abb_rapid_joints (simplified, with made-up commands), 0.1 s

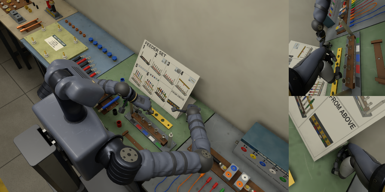R joints 63 32 -89 74 55 -37 25, 630 -124 796, 0 0 -100, 87 50 0, 9, tips 18 30 106, 18 64 107, 6 43 74, -10 40 66, -21 39 60. L joints 35 31 -57 129 34 -81 15, 402 25 916, 10 7 -99, -57 82 0, 9, tips 17 -30 106, 18 -64 108, 6 -43 74, -10 -40 66, -22 -39 59. Torso joints 729. Base. Camera -94 -491 2027, 42 43 -80, 72 -70 0
T_ROB_R: MoveAbsJ [62.7,31.9,-88.7,74.4,54.8,-36.8,25.4], v10, fine, tool0;
T_ROB_R: g_MoveTo 8.7;
T_ROB_R: Set_thumb [17.9,30.2,106.5];
T_ROB_R: Set_index [17.8,64.4,107.5];
T_ROB_R: Set_middle [6.1,43.4,74.2];
T_ROB_R: Set_ring [-9.6,40.3,66.4];
T_ROB_R: Set_little [-21.4,38.8,60.1];
T_ROB_L: MoveAbsJ [35.0,30.9,-56.6,128.5,34.2,-80.6,14.7], v10, fine, tool0;
T_ROB_L: g_MoveTo 9.3;
T_ROB_L: Set_thumb [17.3,-29.6,106.1];
T_ROB_L: Set_index [17.7,-64.3,108.1];
T_ROB_L: Set_middle [6.5,-43.5,74.2];
T_ROB_L: Set_ring [-9.7,-40.4,66.0];
T_ROB_L: Set_little [-21.6,-39.2,59.1];
Set_torso [728.9];
Set_base [0.0,0.0,0.0];

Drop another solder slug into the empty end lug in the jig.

T_ROB_R: MoveAbsJ [62.7,31.9,-88.7,74.3,54.8,-36.8,25.4], v20, fine, tool0;
T_ROB_R: g_MoveTo 3.8;
T_ROB_R: Set_thumb [17.4,33.0,105.9];
T_ROB_R: Set_index [18.3,59.6,107.5];
T_ROB_R: Set_middle [6.1,43.3,74.3];
T_ROB_R: Set_ring [-9.7,40.9,65.9];
T_ROB_R: Set_little [-20.4,38.8,59.8];
T_ROB_L: g_MoveTo 9.8;
T_ROB_L: Set_thumb [17.2,-29.5,106.1];
T_ROB_L: Set_index [17.7,-64.7,107.3];
T_ROB_L: Set_middle [5.7,-43.6,74.5];
T_ROB_L: Set_ring [-9.7,-40.4,66.2];
T_ROB_L: Set_little [-21.4,-39.2,59.1];
